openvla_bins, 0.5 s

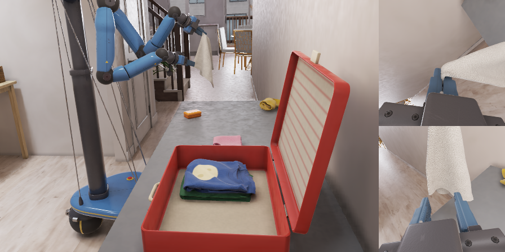R 1 -368 2008, 67 8 74, 72 19 -67, 44. L 84 -548 2030, 75 39 53, -48 88 2, 6. Base. Camera 574, -4 -95 -32

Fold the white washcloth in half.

130 125 139 132 163 138 119 135 127 127 127 96 117 0 128 128 128
